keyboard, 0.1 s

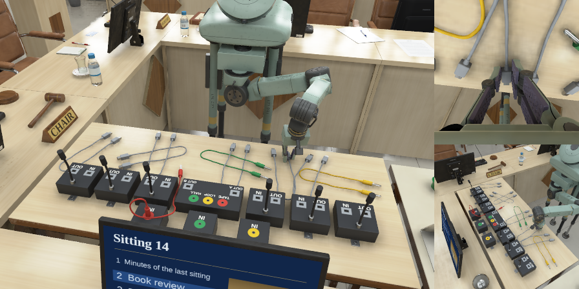R 276 804 1020, 0 95 30, -100 0 -1, 17. Base. Camera 827, 1 60 80, 100 -1 0

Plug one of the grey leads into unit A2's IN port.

> r9 k2 x17
